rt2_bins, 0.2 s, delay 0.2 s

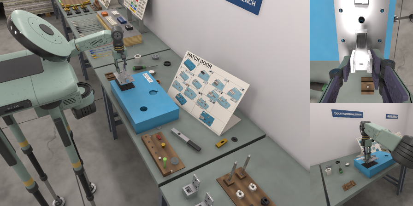R 538 263 186, 0 0 -100, -100 1 0, 35. Base. Camera 154 -981 1042, 33 67 -67, 89 -45 0

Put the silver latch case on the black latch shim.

0 128 128 128 128 128 128 201 128 128 128
